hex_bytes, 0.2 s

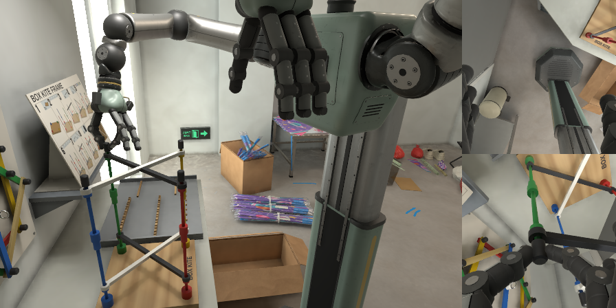R -333 286 756, -4 94 -35, 96 -6 -26, 8, tips 0 -13 143, 23 81 144, 0 12 145, -23 78 145. L 44 67 377, 0 100 0, -47 0 88, 126, tips 0 76 145, 23 -74 147, 0 -74 147, -23 -74 147. Base. Camera 670, 1 38 93, 100 -2 0

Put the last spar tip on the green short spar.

7F07FE7E9800800800FFF8006E489F8008008008009B7919800800800800800800800800800000800800800800800800800800800800800800800800800
